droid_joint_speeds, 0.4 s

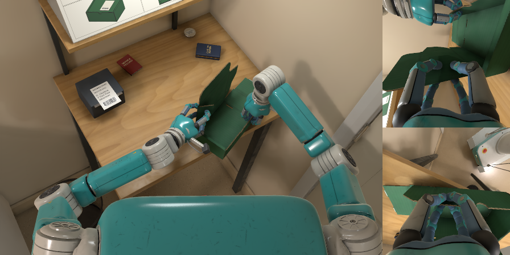R joints 48 24 -32 78 45 -103 -63, 528 -195 914, 4 2 -100, -19 98 2, 2, tips 0 -7 123, 6 0 123, 0 9 122, -7 0 122. L joints 31 22 -52 109 -4 -44 88, 494 -19 993, 75 -59 -30, -60 -43 -68, 26, tips 0 20 123, 20 0 123, 0 -20 123, -20 0 123. Torso joints 524. Base. Camera -149 93 2031, 50 -7 -87, -3 -100 6

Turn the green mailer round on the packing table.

[0.00, 0.00, 0.00, 0.00, 0.00, 0.00, 0.00, 1.00, 0.000, -0.002, 0.000, 0.000, 0.001, 0.002, 0.000, 0.000, 0.000, -0.003, 0.000, 0.000, 0.00, 0.00, 0.00, 0.00, 0.00, 0.00, 0.00, 0.81, 0.000, 0.000, 0.000, 0.000, 0.000, 0.000, 0.000, 0.002, -0.001, 0.002, 0.000, -0.001, 0.000, 0.000, 0.000, 0.000]
